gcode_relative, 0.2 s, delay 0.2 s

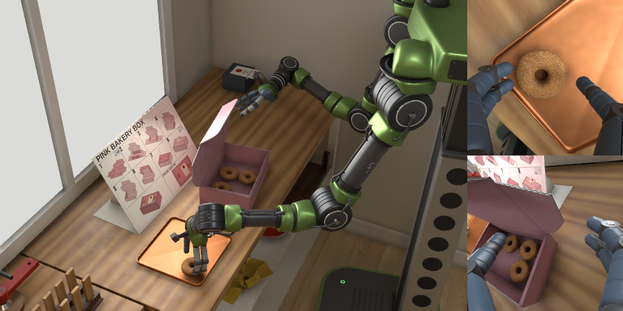R 610 -213 201, 71 49 -52, 36 -87 -33, 99, tips 0 -59 146, 12 58 147, -12 58 147. L 608 399 41, 13 11 -99, 63 -77 0, 78, tips 0 48 146, 12 -47 147, -12 -47 147. Base. Camera 163 1589 1414, 20 -77 -61, -97 -26 0

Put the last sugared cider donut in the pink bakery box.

T1 G91 G1 X0.0 Y0.0 Z0.0 A0.0 B0.0 C0.0 S99.6
T2 G91 G1 X0.1 Y0.1 Z-1.3 A0.0 B0.0 C0.0 S56.8
T2 M100 (thumb) 0.0 -9.8 0.0
T2 M100 (index) 0.0 10.2 0.0
T2 M100 (middle) 0.0 10.1 0.0
